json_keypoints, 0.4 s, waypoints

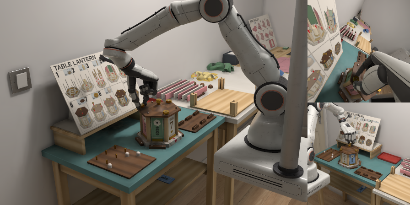R 608 47 170, -1 0 -100, -17 -98 0, 7, tips 19 46 177, 24 86 179, 10 63 98, -14 59 88, -31 58 79. Base. Camera -338 1160 720, 58 -73 -35, -79 -61 -3
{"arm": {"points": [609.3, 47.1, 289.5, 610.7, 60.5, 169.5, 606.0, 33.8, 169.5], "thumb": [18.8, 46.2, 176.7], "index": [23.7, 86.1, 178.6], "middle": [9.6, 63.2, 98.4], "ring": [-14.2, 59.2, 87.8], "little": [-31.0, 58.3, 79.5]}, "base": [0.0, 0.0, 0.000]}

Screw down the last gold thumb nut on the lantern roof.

{"arm": {"points": [609.7, 47.4, 288.8, 611.9, 64.5, 168.8, 605.9, 30.5, 168.8], "thumb": [19.9, 41.2, 176.8], "index": [24.3, 90.9, 178.8], "middle": [9.6, 63.1, 98.0], "ring": [-14.3, 59.2, 87.5], "little": [-30.0, 58.4, 78.6]}}
